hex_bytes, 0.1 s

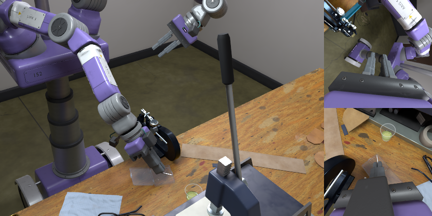R 18 722 705, 59 77 -25, -27 -10 -96, 1. L 8 478 993, -75 66 -10, -65 -70 29, 20. Camera 765, 2 58 81, 100 -4 0

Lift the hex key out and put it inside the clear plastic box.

7E37FE825800800800FF4800800800800800800C8C
